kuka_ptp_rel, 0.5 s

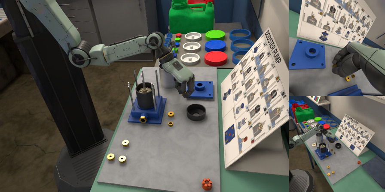R joints -54 15 89 -22 -74 38, 473 447 876, 0 0 -100, 96 30 0, 10, tips 19 41 149, 31 70 150, 8 70 149, -13 50 73. Torso joints 730. Base. Camera 1186 -53 1548, -73 31 -61, 48 87 -13

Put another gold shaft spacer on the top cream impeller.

PTP_REL {A1 1.01, A2 1.16, A3 17.86, A4 1.59, A5 -17.31, A6 -8.15}
GRIP(0.0)
